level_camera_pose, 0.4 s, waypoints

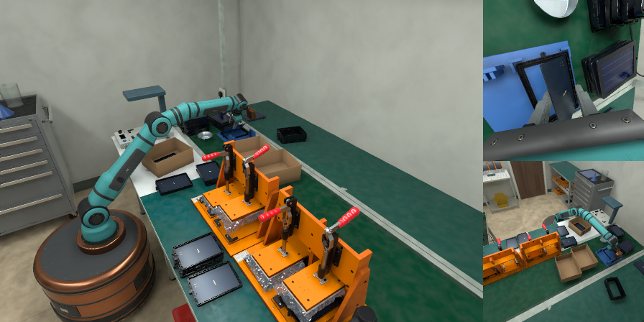R -71 876 1862, -23 89 39, -46 -45 76, 45. Base. Camera 967, -1 54 84, 100 1 0
R482719716477589539454455576045 B500500500

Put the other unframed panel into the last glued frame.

R486733710495600508449490585045
